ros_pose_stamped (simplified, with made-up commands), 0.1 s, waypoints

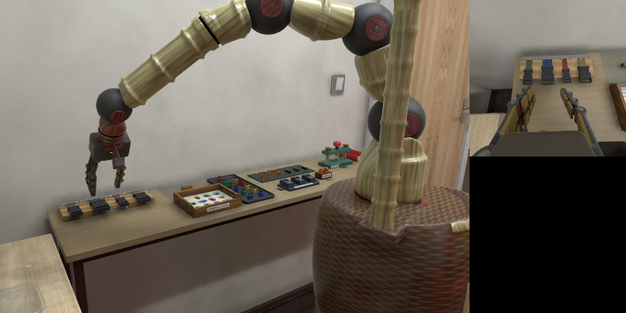R 664 425 124, 51 -13 -85, -25 -97 -1, 58. Base. Camera -276 929 487, 64 -72 -27, -74 -67 1
pose: {position: {x: 0.6637, y: 0.4251, z: 0.1239}, orientation: {x: 0.955, y: -0.121, z: 0.270, w: 0.031}}
gripper: {position: 0.0581}
base: {forward: 0.0000, left: 0.0000, turn_left: 0.000}

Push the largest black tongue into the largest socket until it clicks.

pose: {position: {x: 0.6406, y: 0.4316, z: 0.1583}, orientation: {x: 0.939, y: -0.122, z: 0.320, w: 0.043}}
gripper: {position: 0.0973}
